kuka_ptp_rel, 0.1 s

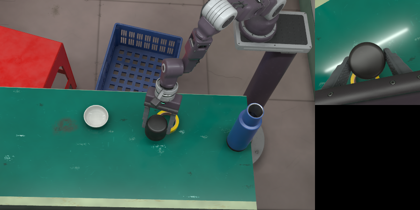R joints -44 52 -5 120 -61 -17 28, 441 317 89, 9 34 -94, 97 -26 0, 72. Camera 585 1023 1658, -8 -45 -89, -100 1 9

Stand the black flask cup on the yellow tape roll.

PTP_REL {A1 -1.92, A2 -0.59, A3 -2.64, A4 4.68, A5 4.14, A6 -3.83, A7 -4.42}
GRIP(61.9)
